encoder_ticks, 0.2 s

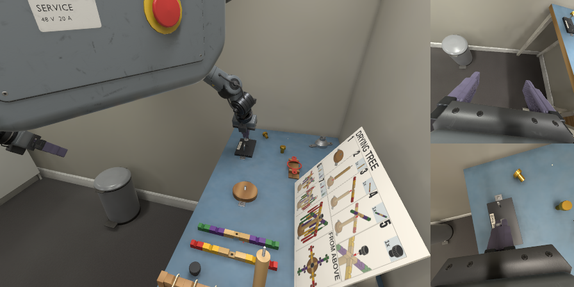R joints 69 4 137 104 20 -46 65, 223 -592 84, 21 -41 -89, -89 -46 0, 1. L joints 36 33 -48 84 -61 -11 -138, 508 84 180, 13 -62 -77, -94 -33 11, 94. Torso joints 682. Camera -340 95 587, 64 -56 -53, -67 -74 -3
2833,2096,3610,3232,2281,1521,2791,1,2457,2428,1497,3004,1350,1921,475,94,682

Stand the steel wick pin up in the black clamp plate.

2802,2079,3602,3210,2262,1520,2838,0,2457,2429,1497,3005,1348,1921,477,94,681
